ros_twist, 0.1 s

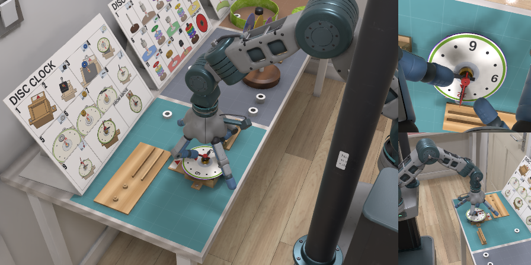R 135 528 62, 4 2 -100, -89 45 -2, 40, tips 0 -30 128, 124 0 138, 0 29 127, -124 0 138. Base. Camera -579 80 920, 62 40 -68, 54 -84 -1

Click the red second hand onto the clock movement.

twist: {linear: {x: -0.003, y: -0.002, z: 0.119}, angular: {x: 0.00, y: 0.00, z: 0.00}}
gripper: {position: 0.040}
thumb: {thumb_x: 0.000, thumb_y: 0.000, thumb_z: 0.000}
index: {index_x: 0.000, index_y: 0.000, index_z: 0.000}
middle: {middle_x: 0.000, middle_y: 0.000, middle_z: 0.000}
ring: {ring_x: 0.000, ring_y: 0.000, ring_z: 0.000}
cmd_vel: {linear: {x: 0.000, y: 0.000}, angular: {z: 0.00}}
